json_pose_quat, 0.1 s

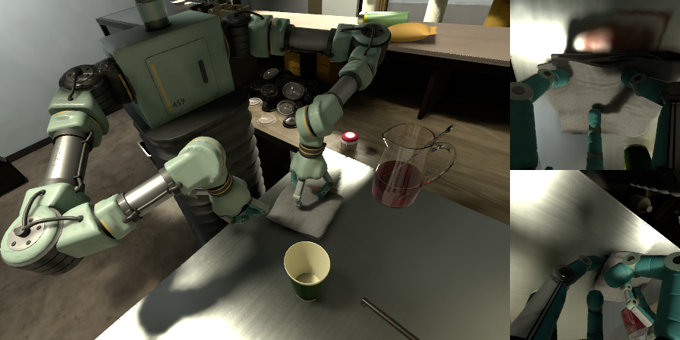R 385 -62 993, -4 23 -97, -17 96 24, 10, tips 0 0 147, 17 10 109, -17 10 108. L 406 125 943, -2 -14 -99, 62 77 -12, 66, tips 0 43 146, 37 -21 146, -32 -18 147. Camera 769 -218 1519, -65 35 -68, 59 79 -15
{"right": {"position": [0.385, -0.062, 0.993], "rotation": [0.009, 0.085, -0.989, -0.119], "gripper": 0.010, "thumb": [0.000, 0.000, 0.147], "index": [0.017, 0.010, 0.109], "middle": [-0.017, 0.010, 0.108]}, "left": {"position": [0.406, 0.125, 0.943], "rotation": [0.014, 0.331, 0.941, -0.068], "gripper": 0.066, "thumb": [0.000, 0.043, 0.146], "index": [0.037, -0.021, 0.146], "middle": [-0.032, -0.018, 0.147]}}

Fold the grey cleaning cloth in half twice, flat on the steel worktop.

{"left": {"position": [0.403, 0.122, 0.941], "rotation": [0.011, 0.331, 0.942, -0.064], "gripper": 0.077, "thumb": [0.000, 0.051, 0.147], "index": [0.042, -0.025, 0.146], "middle": [-0.037, -0.021, 0.147]}}
